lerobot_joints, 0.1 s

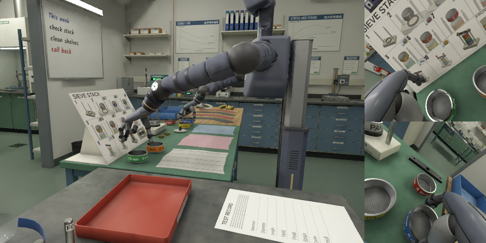R joints 49 72 -76 111 -144 47 -121, 501 -339 861, 0 0 -100, 100 -1 0, 70, tips 15 5 125, 24 90 126, 6 91 125, -10 43 56, -22 42 51. L joints 57 81 -77 101 62 -39 32, 518 450 910, 0 1 -100, -100 0 0, 96, tips 15 9 124, 23 -103 125, 6 -104 125, -10 -40 66, -21 -39 59. Torso joints 737. Base. Camera 118 1311 1150, 25 -95 -18, -97 -25 1
{"right_j1.pos": 48.9, "right_j2.pos": 71.6, "right_j3.pos": -75.7, "right_j4.pos": 111.2, "right_j5.pos": -144.2, "right_j6.pos": 47.5, "right_j7.pos": -120.7, "right_grip.pos": 73, "right_thumb_x.pos": 15.3, "right_thumb_y.pos": 5.1, "right_thumb_z.pos": 125.0, "right_index_x.pos": 23.8, "right_index_y.pos": 89.6, "right_index_z.pos": 125.8, "right_middle_x.pos": 5.7, "right_middle_y.pos": 90.7, "right_middle_z.pos": 125.0, "right_ring_x.pos": -10.3, "right_ring_y.pos": 42.9, "right_ring_z.pos": 55.6, "right_little_x.pos": -22.0, "right_little_y.pos": 41.7, "right_little_z.pos": 50.6, "left_j1.pos": 57.0, "left_j2.pos": 81.1, "left_j3.pos": -76.6, "left_j4.pos": 100.7, "left_j5.pos": 61.6, "left_j6.pos": -38.8, "left_j7.pos": 31.8, "left_grip.pos": 100, "left_thumb_x.pos": 15.1, "left_thumb_y.pos": 9.5, "left_thumb_z.pos": 123.7, "left_index_x.pos": 23.3, "left_index_y.pos": -103.3, "left_index_z.pos": 125.1, "left_middle_x.pos": 6.0, "left_middle_y.pos": -103.8, "left_middle_z.pos": 125.4, "left_ring_x.pos": -9.8, "left_ring_y.pos": -40.4, "left_ring_z.pos": 65.8, "left_little_x.pos": -21.5, "left_little_y.pos": -39.0, "left_little_z.pos": 59.4, "t1.pos": 737.5, "forward.pos": 0.0, "left.pos": 0.0, "turn_left.pos": 0.0}

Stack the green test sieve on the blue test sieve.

{"right_j1.pos": 50.6, "right_j2.pos": 72.8, "right_j3.pos": -74.8, "right_j4.pos": 113.0, "right_j5.pos": -141.5, "right_j6.pos": 49.3, "right_j7.pos": -122.2, "right_grip.pos": 57, "right_thumb_x.pos": 17.8, "right_thumb_y.pos": 40.1, "right_thumb_z.pos": 120.0, "right_index_x.pos": 22.9, "right_index_y.pos": 71.6, "right_index_z.pos": 125.0, "right_middle_x.pos": 5.8, "right_middle_y.pos": 73.6, "right_middle_z.pos": 122.3, "right_ring_x.pos": -10.7, "right_ring_y.pos": 42.3, "right_ring_z.pos": 56.1, "right_little_x.pos": -21.2, "right_little_y.pos": 40.9, "right_little_z.pos": 51.1, "left_j1.pos": 56.8, "left_j2.pos": 81.0, "left_j3.pos": -76.7, "left_j4.pos": 100.5, "left_j5.pos": 61.4, "left_j6.pos": -38.5, "left_j7.pos": 32.0, "left_grip.pos": 100, "left_thumb_x.pos": 15.1, "left_thumb_y.pos": 9.6, "left_thumb_z.pos": 124.3, "left_index_x.pos": 23.2, "left_index_y.pos": -103.3, "left_index_z.pos": 125.2, "left_middle_x.pos": 5.9, "left_middle_y.pos": -104.0, "left_middle_z.pos": 125.3, "left_ring_x.pos": -9.9, "left_ring_y.pos": -40.4, "left_ring_z.pos": 65.3, "left_little_x.pos": -21.1, "left_little_y.pos": -39.1, "left_little_z.pos": 58.9, "t1.pos": 737.6, "forward.pos": 0.0, "left.pos": 0.0, "turn_left.pos": 0.0}
